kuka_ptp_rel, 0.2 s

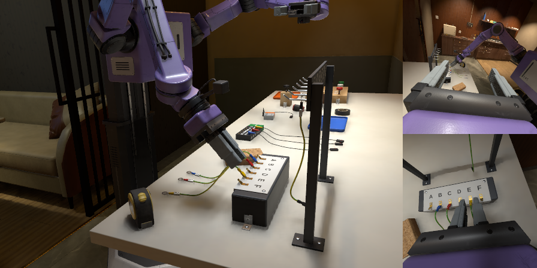R joints 129 20 -18 93 104 -27 64, 615 -438 104, 65 8 -75, 12 -99 -1, 18. L joints 127 34 39 73 64 -94 105, 564 95 425, -17 -98 -7, -99 17 2, 94. Torso joints 760. Camera 897 -1021 354, -51 81 -29, 85 52 -4

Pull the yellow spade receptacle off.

R: PTP_REL {A1 -1.54, A2 0.19, A3 0.84, A4 -1.62, A5 -0.11, A6 0.37, A7 0.16}
L: PTP_REL {A1 0.17, A2 0.19, A3 -0.06, A4 0.27, A5 -0.05, A6 0.05, A7 -0.08}
